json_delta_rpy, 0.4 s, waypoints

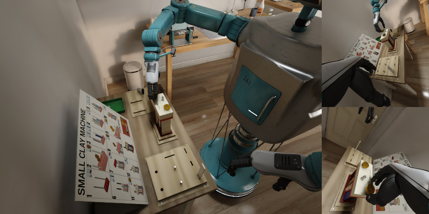R 514 -170 206, 0 -1 -100, 47 88 -1, 35, tips 14 21 124, 25 72 126, 6 72 125. L 400 280 253, 1 0 -100, -69 72 0, 84, tips 15 3 124, 21 -96 125, 4 -96 125. Base. Camera 658 340 667, -22 -65 -72, -94 35 -3

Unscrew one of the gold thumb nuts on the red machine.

{"right": {"position": {"x": -0.6, "y": -0.2, "z": -0.6}, "rotation": {"roll": 0.1, "pitch": -0.1, "yaw": -35.5}, "grip": 0.40, "thumb": {"thumb_x": 1.0, "thumb_y": -1.2, "thumb_z": 0.3}, "index": {"index_x": -1.0, "index_y": 1.1, "index_z": 0.0}, "middle": {"middle_x": 1.0, "middle_y": 1.5, "middle_z": 0.0}}, "left": {"position": {"x": 0.2, "y": 0.3, "z": -0.4}, "thumb": {"thumb_x": 0.1, "thumb_y": 0.0, "thumb_z": 0.0}, "index": {"index_x": 0.0, "index_y": 0.2, "index_z": 0.0}, "middle": {"middle_x": 0.0, "middle_y": -0.2, "middle_z": 0.0}}, "base": {"forward": -0.1, "left": 0.1, "turn_left": 0.0}}
